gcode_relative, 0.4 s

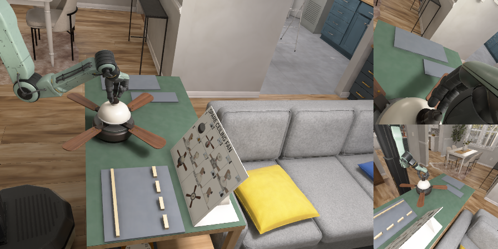R 500 -79 211, 0 -1 -100, 67 75 -1, 34, tips 19 29 148, 31 83 150, 9 83 150, -13 48 79. Base. Camera 172 -1248 1014, 43 68 -60, 89 -42 16

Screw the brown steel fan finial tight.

G91 G1 X0.0 Y0.8 Z-0.5 A0.0 B-0.1 C-1.1 S20.3
M100 (thumb) 0.2 5.5 0.0
M100 (index) 0.0 -7.2 0.1
M100 (middle) 0.0 -8.5 0.0
